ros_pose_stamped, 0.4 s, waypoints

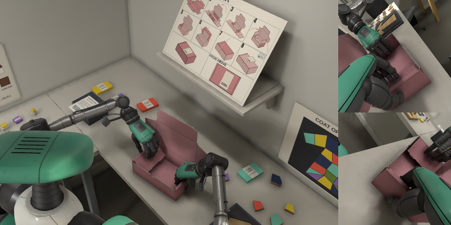R 512 -113 821, 1 0 -100, -16 99 -1, 2, tips 17 41 122, 20 59 126, 3 56 124, -12 53 121, -27 54 108. L 532 94 868, -2 -14 -99, 17 98 -14, 29, tips 15 -26 124, 21 -69 126, 4 -70 126, -12 -69 122, -28 -71 109. Base. Camera -201 -534 1972, 60 42 -68, 57 -82 0
right_pose: {position: {x: 0.5121, y: -0.1127, z: 0.8206}, orientation: {x: -0.081, y: 0.997, z: -0.003, w: 0.005}}
right_gripper: {position: 0.0021}
right_thumb: {thumb_x: 0.0175, thumb_y: 0.0405, thumb_z: 0.1221}
right_index: {index_x: 0.0201, index_y: 0.0591, index_z: 0.1256}
right_middle: {middle_x: 0.0034, middle_y: 0.0560, middle_z: 0.1244}
right_ring: {ring_x: -0.0121, ring_y: 0.0528, ring_z: 0.1209}
right_little: {little_x: -0.0271, little_y: 0.0539, little_z: 0.1082}
left_pose: {position: {x: 0.5317, y: 0.0936, z: 0.8682}, orientation: {x: -0.085, y: -0.994, z: 0.069, w: 0.004}}
left_gripper: {position: 0.0287}
left_thumb: {thumb_x: 0.0149, thumb_y: -0.0255, thumb_z: 0.1242}
left_index: {index_x: 0.0207, index_y: -0.0689, index_z: 0.1259}
left_middle: {middle_x: 0.0040, middle_y: -0.0696, middle_z: 0.1255}
left_ring: {ring_x: -0.0122, ring_y: -0.0690, ring_z: 0.1215}
left_little: {little_x: -0.0281, little_y: -0.0707, little_z: 0.1093}
base: {forward: 0.0000, left: 0.0000, turn_left: 0.000}

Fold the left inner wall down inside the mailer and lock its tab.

right_pose: {position: {x: 0.5125, y: -0.1130, z: 0.8104}, orientation: {x: -0.079, y: 0.997, z: -0.007, w: 0.003}}
right_gripper: {position: 0.0000}
right_thumb: {thumb_x: 0.0213, thumb_y: 0.0754, thumb_z: 0.1017}
right_index: {index_x: 0.0197, index_y: 0.0339, index_z: 0.1139}
right_middle: {middle_x: 0.0050, middle_y: 0.0462, middle_z: 0.1197}
right_ring: {ring_x: -0.0116, ring_y: 0.0496, ring_z: 0.1195}
right_little: {little_x: -0.0272, little_y: 0.0539, little_z: 0.1082}
left_pose: {position: {x: 0.5333, y: 0.0922, z: 0.8540}, orientation: {x: -0.086, y: -0.995, z: 0.047, w: 0.001}}
left_thumb: {thumb_x: 0.0152, thumb_y: -0.0254, thumb_z: 0.1241}
left_index: {index_x: 0.0217, index_y: -0.0690, index_z: 0.1249}
left_middle: {middle_x: 0.0040, middle_y: -0.0688, middle_z: 0.1247}
left_ring: {ring_x: -0.0123, ring_y: -0.0691, ring_z: 0.1216}
left_little: {little_x: -0.0280, little_y: -0.0706, little_z: 0.1093}
